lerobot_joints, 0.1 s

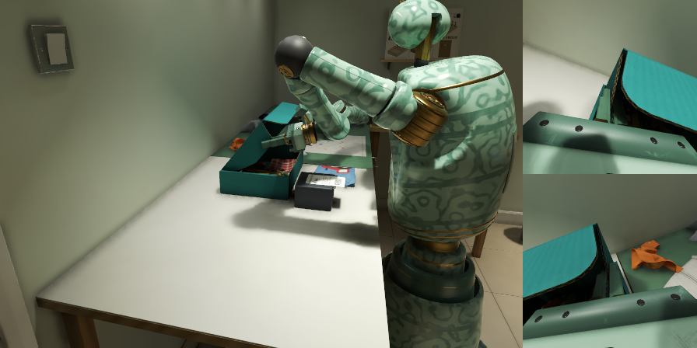R joints 69 44 -70 133 22 -95 109, 582 -144 957, 97 10 -22, 8 -99 -9, 2. L joints 133 14 -134 137 84 -132 21, 522 157 957, 92 28 -28, 31 -95 9, 2. Torso joints 210. Base. Camera 91 1106 1266, 40 -84 -37, -91 -42 0
{"right_j1.pos": 68.5, "right_j2.pos": 44.4, "right_j3.pos": -69.7, "right_j4.pos": 132.6, "right_j5.pos": 21.8, "right_j6.pos": -94.5, "right_j7.pos": 108.6, "right_grip.pos": 2, "left_j1.pos": 133.4, "left_j2.pos": 13.6, "left_j3.pos": -134.5, "left_j4.pos": 137.2, "left_j5.pos": 84.5, "left_j6.pos": -132.0, "left_j7.pos": 20.6, "left_grip.pos": 2, "t1.pos": 210.3, "forward.pos": 0.0, "left.pos": 0.0, "turn_left.pos": 0.0}

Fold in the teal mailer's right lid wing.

{"right_j1.pos": 65.6, "right_j2.pos": 46.5, "right_j3.pos": -72.9, "right_j4.pos": 132.6, "right_j5.pos": 11.7, "right_j6.pos": -90.1, "right_j7.pos": 109.3, "right_grip.pos": 0, "left_j1.pos": 132.3, "left_j2.pos": 7.6, "left_j3.pos": -139.8, "left_j4.pos": 137.8, "left_j5.pos": 87.0, "left_j6.pos": -138.9, "left_j7.pos": 31.7, "left_grip.pos": 0, "t1.pos": 210.2, "forward.pos": 0.0, "left.pos": -0.1, "turn_left.pos": 0.0}
